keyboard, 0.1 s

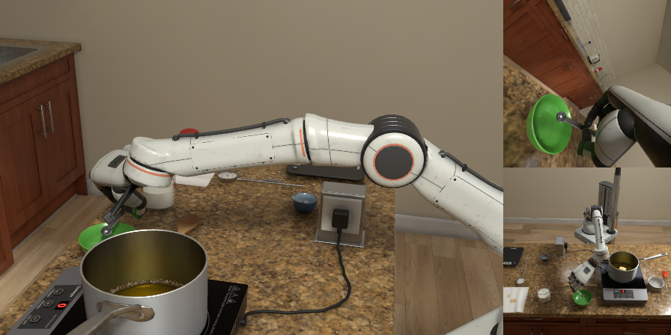R -263 609 1168, 9 85 52, -78 -26 56, 0, tips 24 52 155, 27 77 156, 9 63 93, -14 60 83, -31 58 75. Camera 696, 1 40 92, 100 -2 0

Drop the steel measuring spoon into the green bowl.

> r1
